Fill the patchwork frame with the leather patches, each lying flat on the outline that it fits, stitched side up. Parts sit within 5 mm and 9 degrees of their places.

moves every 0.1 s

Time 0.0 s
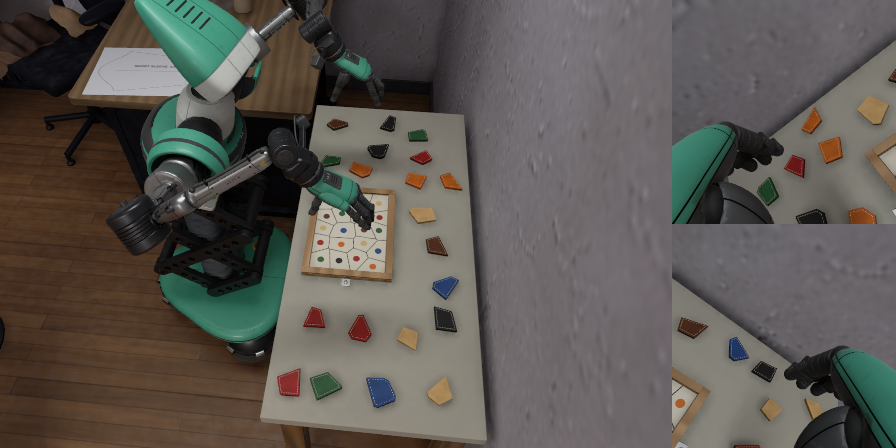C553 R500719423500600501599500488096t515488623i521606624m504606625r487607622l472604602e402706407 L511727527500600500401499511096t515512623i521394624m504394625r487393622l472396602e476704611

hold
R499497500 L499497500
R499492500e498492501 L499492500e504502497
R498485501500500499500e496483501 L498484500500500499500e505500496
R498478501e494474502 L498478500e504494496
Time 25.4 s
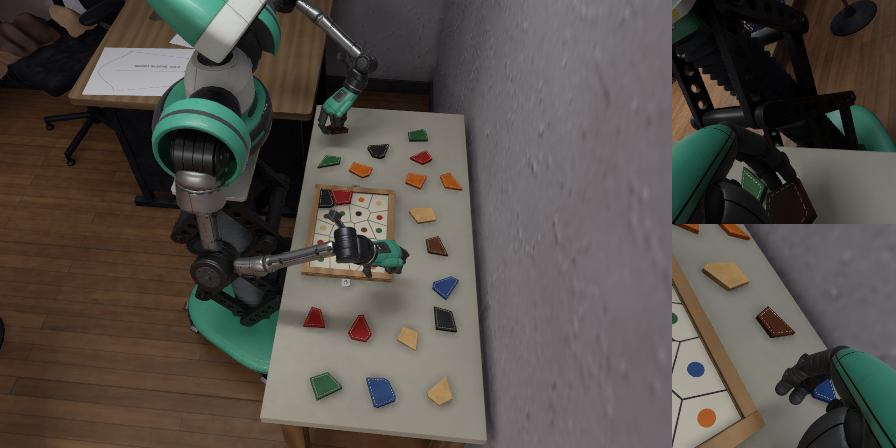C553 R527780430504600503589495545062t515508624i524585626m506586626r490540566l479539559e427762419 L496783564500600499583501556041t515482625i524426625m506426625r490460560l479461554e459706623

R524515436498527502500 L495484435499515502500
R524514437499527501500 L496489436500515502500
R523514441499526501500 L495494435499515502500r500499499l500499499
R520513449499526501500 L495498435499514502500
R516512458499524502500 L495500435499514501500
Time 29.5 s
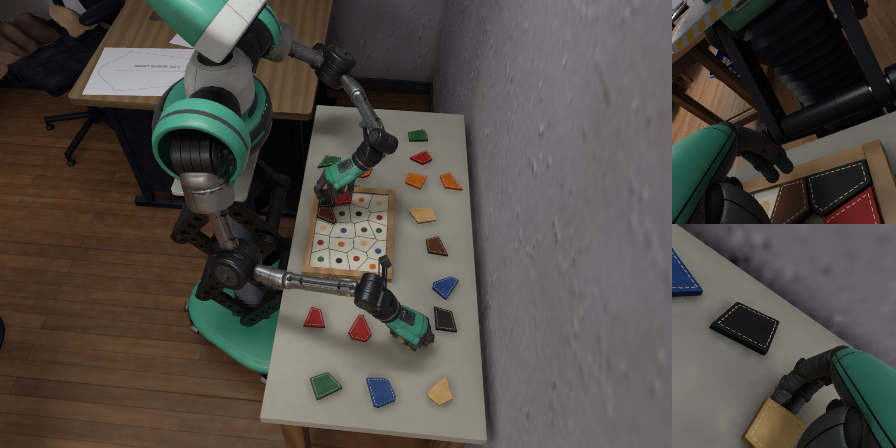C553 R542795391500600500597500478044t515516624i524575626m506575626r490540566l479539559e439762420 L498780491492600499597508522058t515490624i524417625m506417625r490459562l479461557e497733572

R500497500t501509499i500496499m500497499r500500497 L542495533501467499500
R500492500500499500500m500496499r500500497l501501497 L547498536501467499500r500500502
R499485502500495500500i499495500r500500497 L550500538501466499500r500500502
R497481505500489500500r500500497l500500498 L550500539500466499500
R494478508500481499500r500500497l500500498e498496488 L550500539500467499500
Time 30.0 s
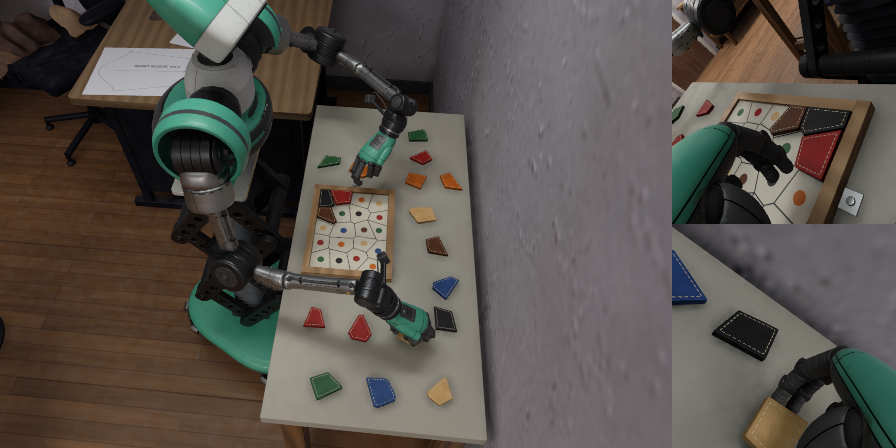C553 R542790392500600500599500484042t515518624i524575626m506575625r490540561l479540555e439761418 L522779510496600497565505576059t515490624i524417625m506416625r490459565l478461559e490730591

R492479511500473499500e496495485 L550502539501467499500r500501501
R490479515500468499500 L550508538502467499500
R488480519501466499500t500508499r500501499l500501499 L550513538502466499500e492493514
R485483523501465499500 L548515536501467499500
R483487526501464499500 L545514534501467499500
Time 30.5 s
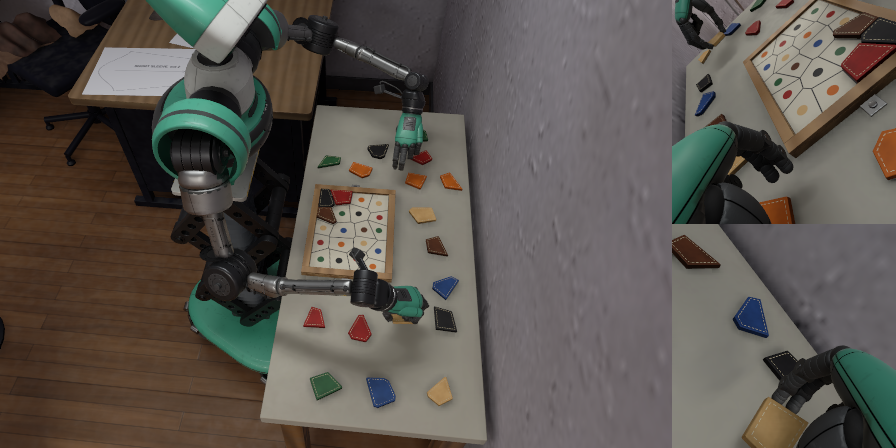C553 R537781398502600500595498530042t515518624i524575626m506575625r490540558l479540553e437758410 L545782528498600497518503598059t515490624i524417625m506416625r490460566l478461559e485726599

R480492530501464499500r499501499 L538514529501467499500
R478496534502464500500 L532513524502467499500
R475499538502464500500 L525512518502468500500
R473500541502464500500e497500499 L520510514501471500500
R471501546501464500500e497502502 L513509509501478500500
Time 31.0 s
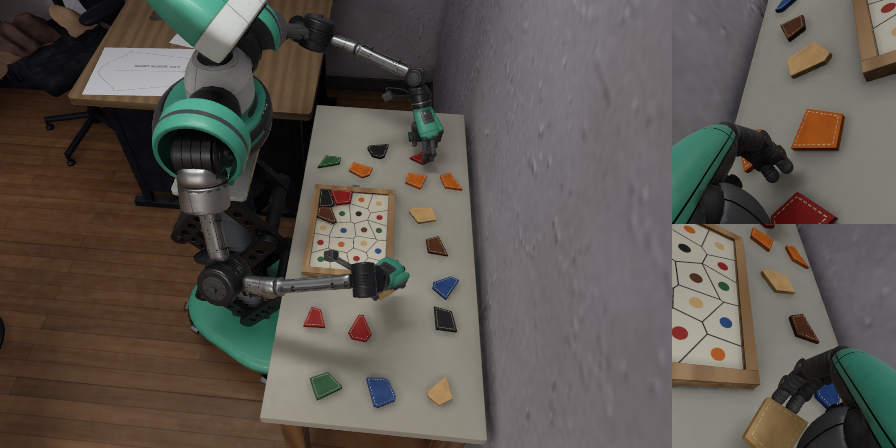C553 R525778417502600503556496583042t515518624i524575626m506575625r490541558l478541552e435756406 L563789542499600499458500591059t515490624i524417625m506416625r490460566l478461559e482727602

R469501549501465500500e498502503 L508507505501485499500
R468500551502465500500e498498495 L503504502501492499500
R468499550502464500500e500493488 L501502500
R469500548502464501500e506486480 L499500499500500500500
R471500545502464501500e513483479
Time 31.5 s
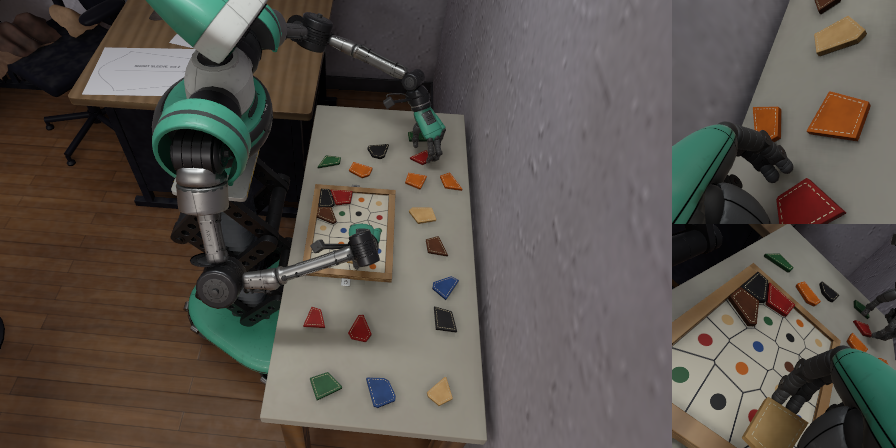C553 R510778441501600505498495600042t515518624i524575626m506575625r490541558l478541552e435754402 L565791543500600500446500584059t515490624i524417625m506416625r490460566l478461559e482727603

R474500542502465501500e520484482
R476500539502465501500e527484487
R478500536502464501500e533483490 L500500500
R480500532502464501500e537482494
R482503528501465501500e539484500
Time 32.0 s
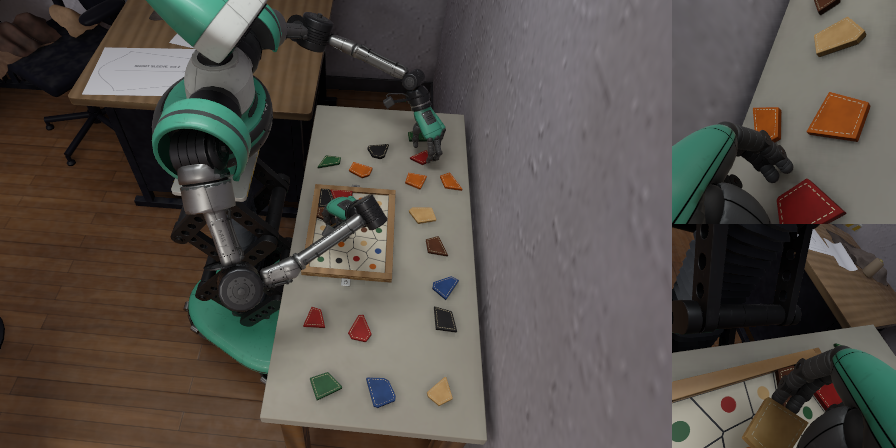C553 R499778458496600506446493584042t515518624i524575626m506575625r490541558l478541552e448745396 L565791543500600500446500584059t515490624i524417625m506416625r490460566l478461559e481727603

R485505526501465501500e540485505
R487508522501465502500e540485510
R489510519501465502500e540485513
R491511515501467501500e536485515
R493511511501470501500e532486515
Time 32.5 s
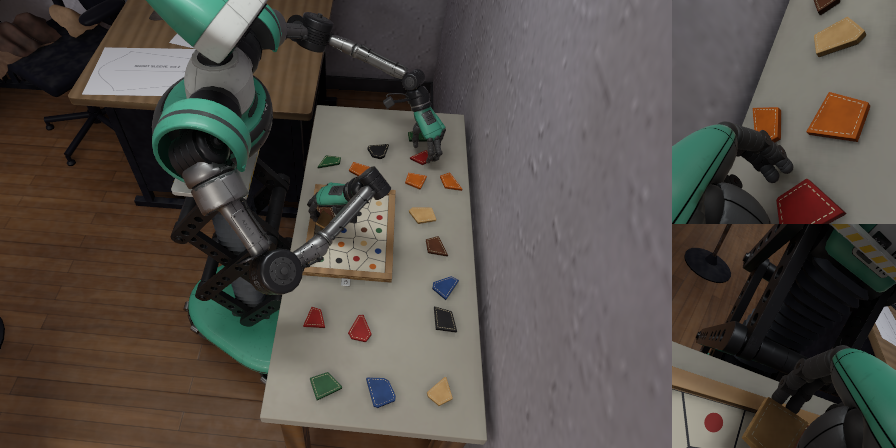C553 R491783470491600503406490533042t515518624i524575626m506575625r490541558l478541552e467738401 L565791543500600500446500584059t515490624i524417625m506416625r490460566l478461559e482727602

R496508508501477501500e525487512
R497506505500484501500e518490509
R499503502500492500500e510494504
hold
hold
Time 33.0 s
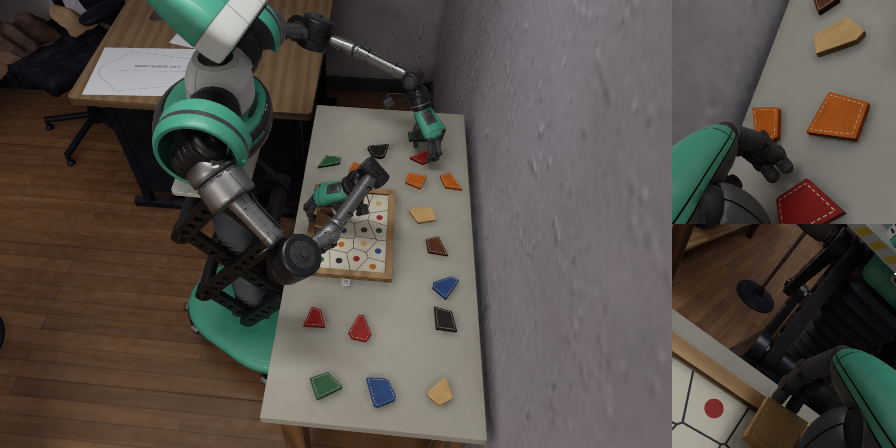C553 R490786472489599501401489509042t515518624i524575626m506575625r490541558l478541552e475734404 L565791543500600500446500584059t515490624i524417625m506416625r490460566l478461559e482727603

hold
hold
R500505499500501501500
R500510497500502501500e500497498
R499512497e501495498
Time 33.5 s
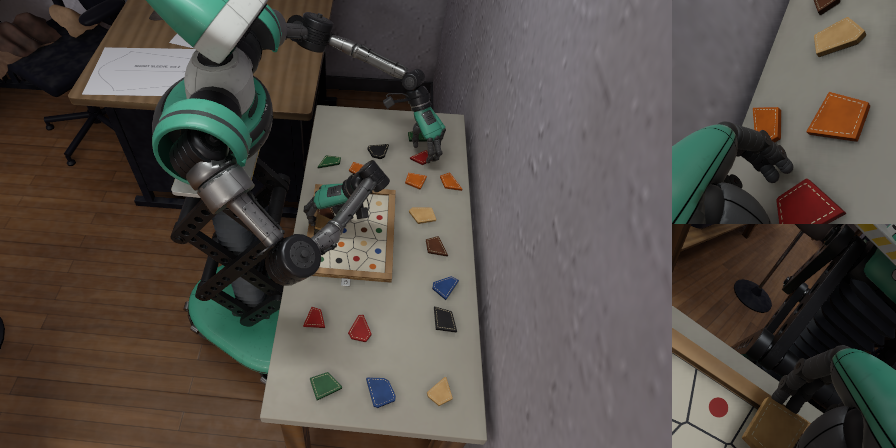C553 R490788471488599501401488511042t515518624i524575626m506575625r490541558l478541552e475734404 L565791543500600500446500584059t515490624i524417625m506416625r490460566l478461559e481727603

R500511499e502495498
R500509500
R500505501
R499501502
R498500502
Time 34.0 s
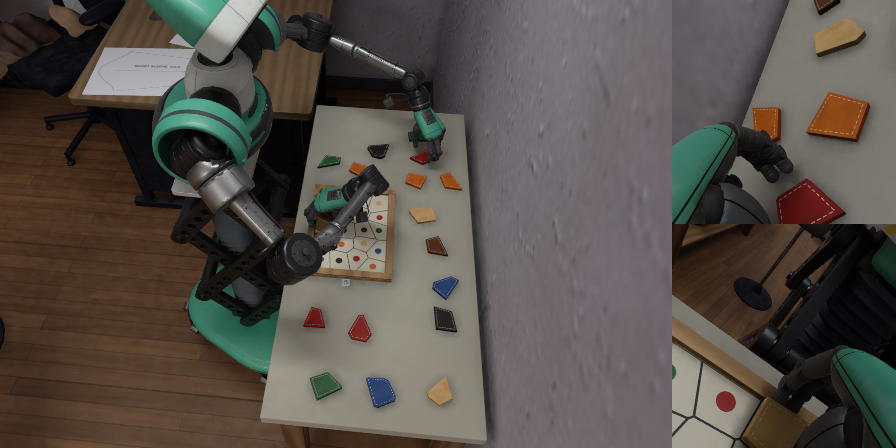C553 R490791471488599501401488511042t515518624i524575626m506575625r490541558l478541552e476733404 L565791543500600500446500584059t515490624i524417625m506416625r490460566l478461559e481727603

hold
R499500501
hold
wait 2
Rt501504500i500498500m500498500 L499507499t500495500i500505500m500505500
R500499500t500499500i500499500m500499500 L499513498
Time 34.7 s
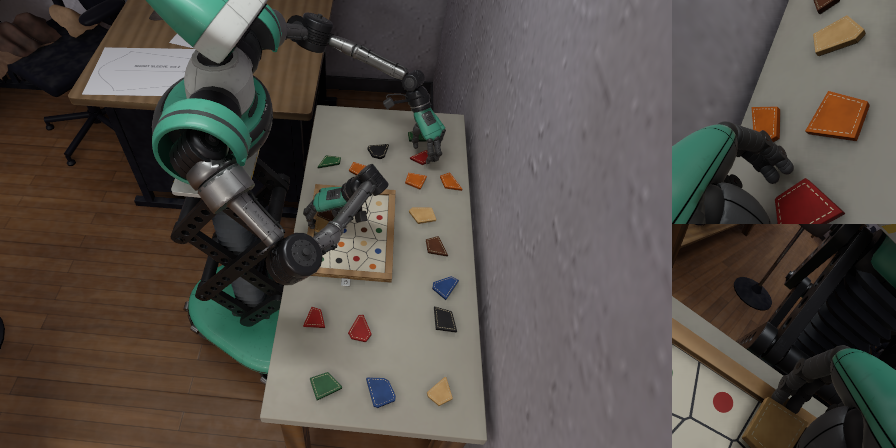C553 R489791472489599501401488511042t515517624i524575626m506575626r490541558l478541552e476733404 L565793543500600500446500584054t515488625i524419625m506419625r490460566l478461559e481727602

Ri500501500m500501500 L499514498t500495500i500505500m500505500
R501498499t500498500i500502500m500502500 L500509499501500500500t500496500i500505500m500505500
R500493499t500498500i500503500m500503500 L500504500t500496500i500505500m500505500
R501487500500501500500t500497500i500503500m500503500 Lt500496500i500505500m500505500
R504483500500505500500t500492500i500509500m500508500r500500502l500499502 Lt500496500i500505500m500505500
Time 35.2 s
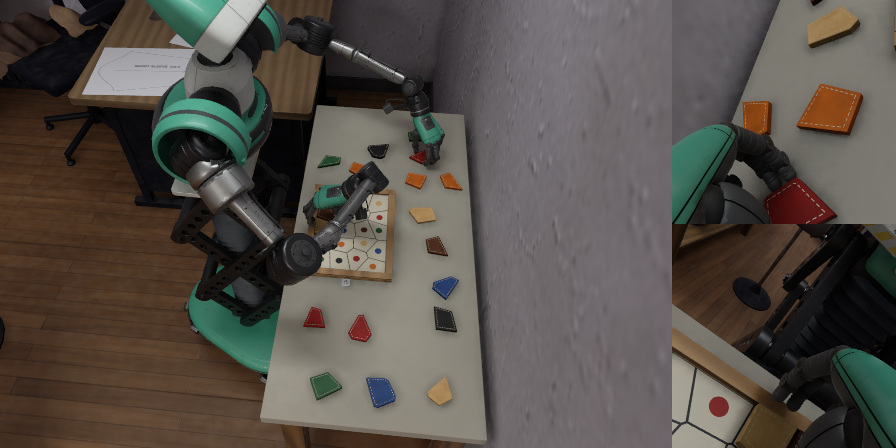C553 R490788472489599501401488512050t515514624i524578626m506579626r490541558l478541552e476732404 L565796542500600501446499584042t515483625i524427625m506426625r490460566l478461559e482729601

R510481499500511499500t500492500i500510500m500509500r500500504l501498503 Lt500495500i500505500m500505500
R518480499499518499500r500499503l500499505 Lt500500499i500505500m500502500
R524481498499525499500r500500502 Lt500496499i500501499
R533488498499530498500r500500502l500500504 Lt501491499i500502499m500503499r500500497l501499498
R540495497499532498500r500500502l501500502 Lm500502499
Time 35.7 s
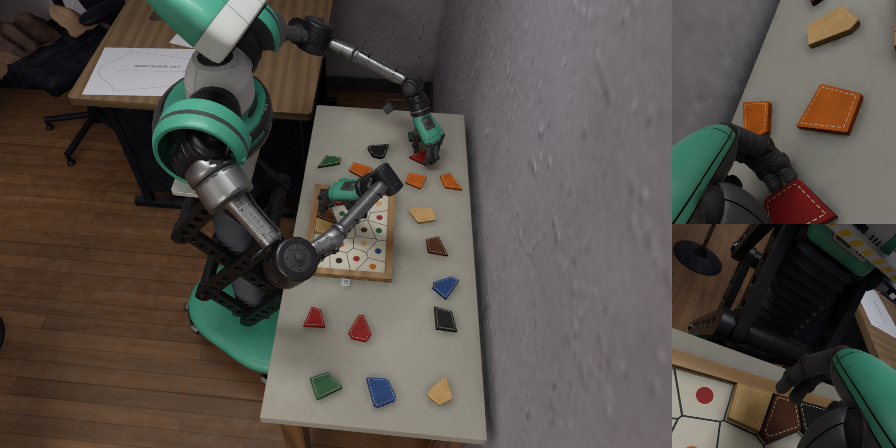C553 R501780471492600504413491548065t515506624i524588626m507587626r490541562l478539558e474729399 L565796542500600501446499584039t515482624i524428625m506428625r490460564l479461558e482729601

R548499498499533498500r500500502e501495497 L500496501i499503500m500503499r500500497l501500497
R555500498499533498500i500499500r500500502l501500501e505494501 L499492500i499504500r500500497l500500498
R561500497499533498500r500500502 L495485495500498500500t500493499m500504499l500500498
R562500497499533498500r500500502 L489481488500496500500r500500497l500500498
R557500498498533498500 L481479478500492501500e496490510
